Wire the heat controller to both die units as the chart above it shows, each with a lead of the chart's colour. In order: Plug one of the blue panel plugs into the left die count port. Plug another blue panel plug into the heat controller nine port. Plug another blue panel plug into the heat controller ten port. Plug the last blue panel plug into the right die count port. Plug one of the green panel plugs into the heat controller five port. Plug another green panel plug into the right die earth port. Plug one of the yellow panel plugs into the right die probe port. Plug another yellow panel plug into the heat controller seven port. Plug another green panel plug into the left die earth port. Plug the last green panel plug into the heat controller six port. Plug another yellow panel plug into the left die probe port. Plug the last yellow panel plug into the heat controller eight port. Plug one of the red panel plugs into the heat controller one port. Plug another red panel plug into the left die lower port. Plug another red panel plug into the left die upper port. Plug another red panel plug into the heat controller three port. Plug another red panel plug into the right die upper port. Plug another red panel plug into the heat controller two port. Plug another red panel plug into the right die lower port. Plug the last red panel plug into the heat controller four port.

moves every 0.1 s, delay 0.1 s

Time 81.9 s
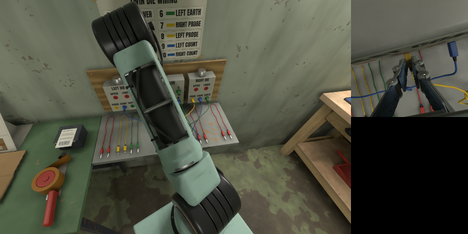C548 R473657414495596529598500517012e479533328

hold
R502499498
hold
R500500500500500500500
hold
hold
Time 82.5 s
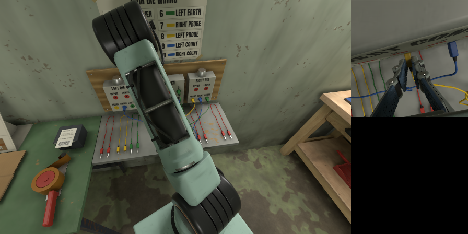C548 R473657414494595529598500518012e479533328

hold
R500500499500500500511
hold
hold
hold
R500499500
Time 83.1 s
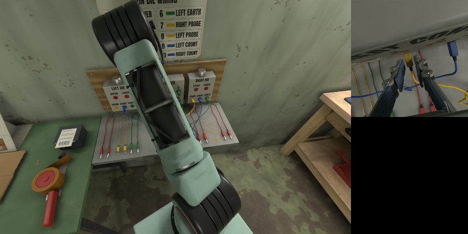C548 R473657414495595529598500518023e479533327

R501494498
R502488494
R504483483500496500500
R506482469500489499500
R506487461500479499500
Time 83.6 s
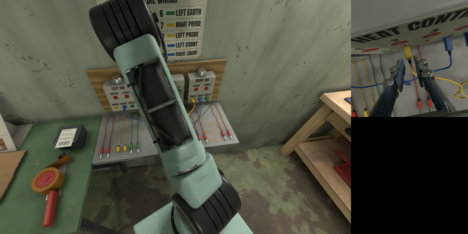C548 R474652408493595529598500522023e481528323

R503494457500469500500
R500499461500463500500
R496500463500460500500
R493500467499459500500
R491500471499459500500
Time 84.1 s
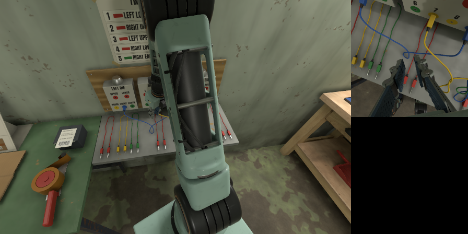C548 R474650387478595520566499575023e500517317

R490501474500458500500e513501504
R489503477500459500500
R487506480500458500500
R486508483500457500500
R485510486500458500500
